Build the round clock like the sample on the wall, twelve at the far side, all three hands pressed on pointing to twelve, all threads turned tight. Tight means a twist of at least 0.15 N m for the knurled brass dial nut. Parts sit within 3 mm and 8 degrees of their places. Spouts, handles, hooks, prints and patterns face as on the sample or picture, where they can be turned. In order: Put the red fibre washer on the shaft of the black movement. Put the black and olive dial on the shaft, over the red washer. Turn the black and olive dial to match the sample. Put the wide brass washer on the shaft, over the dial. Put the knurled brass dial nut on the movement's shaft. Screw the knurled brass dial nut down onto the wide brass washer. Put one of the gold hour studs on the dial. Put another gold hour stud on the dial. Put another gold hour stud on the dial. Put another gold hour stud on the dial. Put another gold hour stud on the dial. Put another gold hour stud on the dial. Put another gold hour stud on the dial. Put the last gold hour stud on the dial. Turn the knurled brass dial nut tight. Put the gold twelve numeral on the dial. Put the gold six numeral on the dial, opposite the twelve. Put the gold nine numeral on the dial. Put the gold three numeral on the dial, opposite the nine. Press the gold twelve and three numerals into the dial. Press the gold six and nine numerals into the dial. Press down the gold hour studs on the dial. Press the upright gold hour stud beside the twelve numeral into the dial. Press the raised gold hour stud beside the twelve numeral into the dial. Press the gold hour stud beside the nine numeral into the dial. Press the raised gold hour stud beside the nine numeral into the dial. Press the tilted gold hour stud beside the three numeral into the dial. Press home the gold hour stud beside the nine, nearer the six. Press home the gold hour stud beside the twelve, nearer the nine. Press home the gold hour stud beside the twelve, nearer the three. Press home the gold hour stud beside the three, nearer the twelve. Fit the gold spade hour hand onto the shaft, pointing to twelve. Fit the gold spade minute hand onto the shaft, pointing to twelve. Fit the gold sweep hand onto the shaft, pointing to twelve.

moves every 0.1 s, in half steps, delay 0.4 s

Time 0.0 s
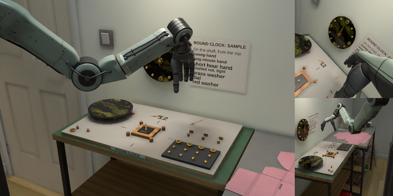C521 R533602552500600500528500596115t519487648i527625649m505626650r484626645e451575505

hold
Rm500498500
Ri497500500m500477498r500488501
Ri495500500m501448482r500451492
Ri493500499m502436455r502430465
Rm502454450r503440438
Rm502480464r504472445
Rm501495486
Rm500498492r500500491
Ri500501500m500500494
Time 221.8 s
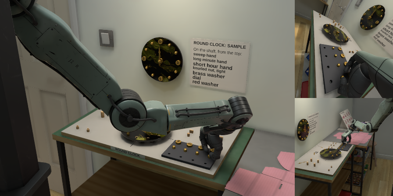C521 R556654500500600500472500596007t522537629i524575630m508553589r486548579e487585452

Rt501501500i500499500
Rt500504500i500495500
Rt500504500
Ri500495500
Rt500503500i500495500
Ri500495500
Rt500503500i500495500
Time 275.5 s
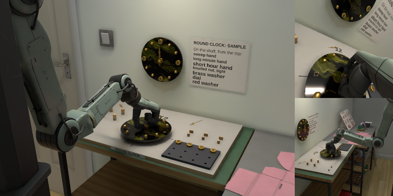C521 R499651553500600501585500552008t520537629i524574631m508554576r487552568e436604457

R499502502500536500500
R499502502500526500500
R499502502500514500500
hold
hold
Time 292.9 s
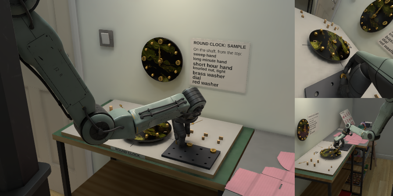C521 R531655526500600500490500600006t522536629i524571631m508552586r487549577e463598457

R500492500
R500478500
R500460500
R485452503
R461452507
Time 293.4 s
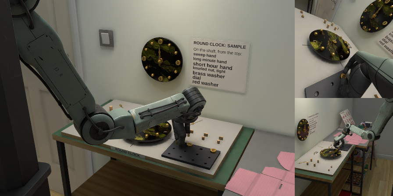C521 R531654526500600500490500600006t522536629i524571631m508552582r487550573e463598457

R437466512
R421484516499502502500i501496498
R411498517t500503498m500500499r500500499
R411502517500502500500m500500498r500501498
R414500517500502500500t500504498i501495498m500501497r500501497
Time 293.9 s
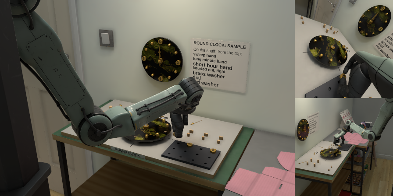C521 R525643527500600501490499600006t522536629i524571631m508553581r487550572e458600456

R412500516m500501497
R417504514m500501497r500501498
R430508512r500501498
R453512509502502501500
R479518504
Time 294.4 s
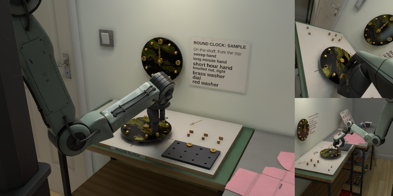C521 R502642532501600500492500600007t522536629i524571631m508553579r487551570e441604450

R496516500t500502499i500497498m500500501r500499501
R500508500m500499503r500499503
Rm500499504
Rm500499504r500499503
Rr500499502
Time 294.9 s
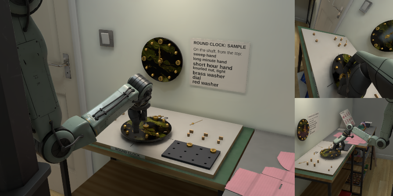C521 R488645534501600500493500600007t522536629i524571631m508554576r487552568e435605446

R500504500
R500510500
R500512500
R500510500
R500508500
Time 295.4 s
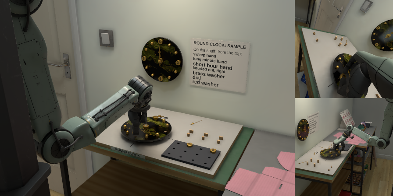C521 R488646534500600500493500600006t522536629i524571631m508553581r487550572e435605446

R500506500
R500506500
hold
R498504499
hold
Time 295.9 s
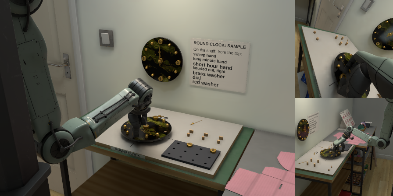C521 R488649534500600500493500600006t522536629i524571631m508553581r487550572e434605445

R499504502
R499504502
Ri500498499
Ri500497499
Rt500503498
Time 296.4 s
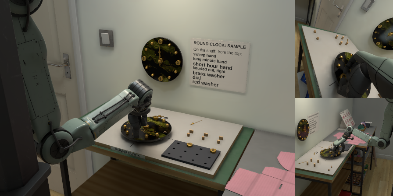C521 R488650534500600500493500600006t522536629i524571631m508553581r487550572e434605445

Rt500502499i500498500
R500504500t500500501i500500499
Rt500499500i500501500
R500500500
R501494503t500498500i500502500
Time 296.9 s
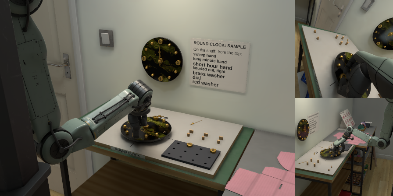C521 R488650534500600501493500600006t522536629i524571631m508553581r487550572e434605445

R502490501t500498500i500502500
R500488500t500495501i499507500m500500503r500499503
R500484500t500496500i499507500m500500505r500499505
R500486500t500499500m500500506r500499506
R500492500m500500505
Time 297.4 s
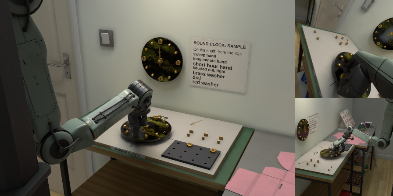C521 R488649534500600500493500600009t522535629i524573630m508553581r487550572e434605445

hold
Rr500500501
Rr500500501
R511500497
R527500493
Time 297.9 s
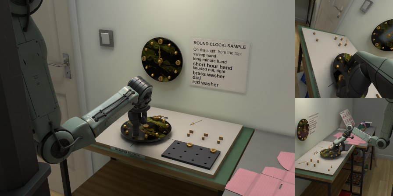C521 R488646534500600500493500600015t522532629i523580630m508552589r487548579e434605445

R551502488
R573502482500498500500
R585502478
R588500477
R588500477498498499500
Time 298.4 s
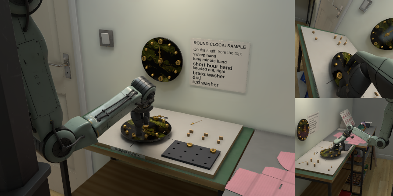C521 R494646533500600501493499600015t522532629i523580630m508552589r487548580e437605447

R588500477
R589500478
R590500476500498500500
R582500479
R571500481
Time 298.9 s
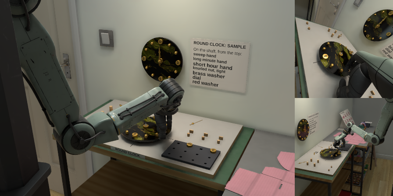C521 R518647527500600500491500600015t522532629i523580630m508552589r487548580e453602453

R555500486
R536500491
R517500494
R505500499
hold
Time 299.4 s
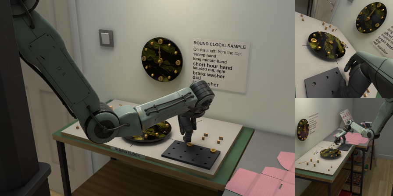C521 R539647521499600500490499600015t522532629i523580630m508552589r487548580e469595457

hold
hold
R500510500
R500518500
R498524499
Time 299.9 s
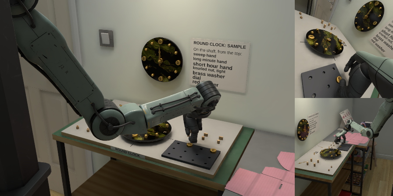C521 R541647521500600500490500600015t522532629i523580630m508552589r487548580e471594457

R500524500
R500520500
R500514500
R500510500
R498508499
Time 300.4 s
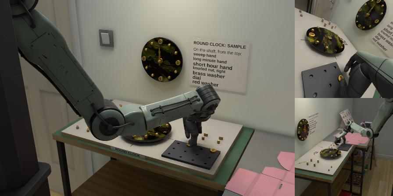C521 R541652521500600500490500600015t522532629i523580630m508552589r487548580e471594457

R500502500
R500500500
hold
hold
Rt500504499i500497500
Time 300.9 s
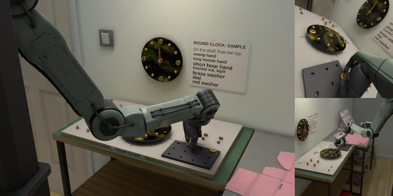C521 R541655521500600500490500600015t522532629i523580630m508552589r487548580e470594457

Rt500505499i500495500
Rt500505500
Ri501495500
Rt500497500i500495500
Ri500495500
Ri500495500
Ri500495500
Ri500498500
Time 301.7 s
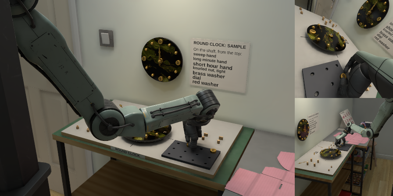C521 R541655521500600500490500600008t522536629i524574631m508552589r487548580e471594457

Rt500502500i500498499r500500499
Rt501505499i501497498m500500496r500500497
Rr500500496
Rt500505498i501495497m500500496
Ri501494497m500500496r500500497
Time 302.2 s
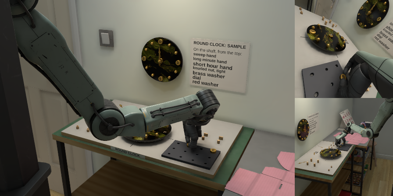C521 R541655521500600500490500600008t522534629i524569631m508552589r487548579e471594457

Rt500503498m500500496r500500497
Rm500500496r500500497
R500498500t500502498i501495497m500500496r500501497
R500492500i501494497r500501497
R500476500t500501499i501495498m500501498r500501498
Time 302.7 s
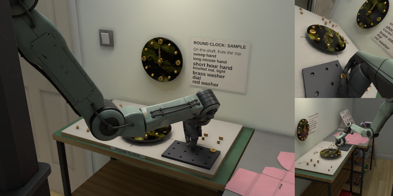C521 R541654521500600500490500600007t522536629i524571631m508553582r487548574e471594457

R500454500i500496498m500500501r500501500
R491440507500504500500m500500502
R476438516500510500500m500500503r500500502
R462454526500520500500i501495498
R451478536500530500500t499502498
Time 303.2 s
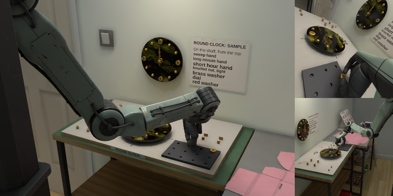C521 R541649521500600500490500600007t523535629i524570631m508553578r487550570e470594457

R444496539499534502500m500500499r500501499
R443500538500536500500t499503498i501494497m500500498r500501498
R443500538500536500500m500500497r500501497
R443502538500536500500m500500497r500501497
R444500539500538500500t500503498m500501497
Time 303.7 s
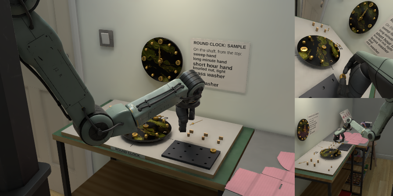C521 R531639528500600500512500599007t522536629i524570632m508553581r487550572e459599456

R443500541503536499500
R443500541503536499500
R444500539500536500500
R443500538500536500500
R444500539502536501500
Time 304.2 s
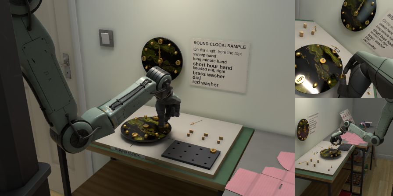C521 R515639539500600500545500589007t522536630i524570631m508554577r487551568e444603454

R444502539502536501500
R444500539500536500500
R442500540500536500500
R443500541499536502500
R443500541499536502500
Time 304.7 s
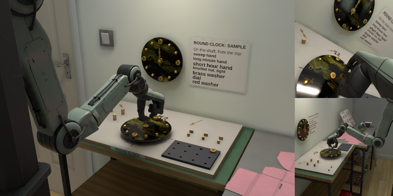C521 R500639550500600500573500568007t522536630i524570631m508554576r487551568e437604455

R444502539500538500500
R453510533500534500500
R468524523500528500500
R483530513499522502500
R495526504501516503500
